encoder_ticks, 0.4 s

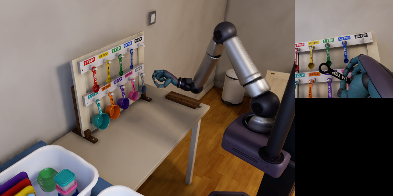R joints 9 48 0 111 -41 -82 54, 620 97 250, 51 79 -34, 71 -16 69, 3, tips 17 34 106, 19 59 108, 7 44 65, -10 41 58, -22 41 52. Torso joints 649. Base. Camera -231 987 904, 60 -60 -52, -70 -71 1
2146,2592,2049,3314,1580,1110,2666,3,17,34,106,19,59,108,7,44,65,-10,41,58,-22,41,52,649,0,0,2048

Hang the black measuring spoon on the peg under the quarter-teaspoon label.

2172,2574,2127,3322,1796,1134,2718,0,18,36,104,19,55,106,7,44,65,-11,42,58,-21,40,53,649,0,0,2048
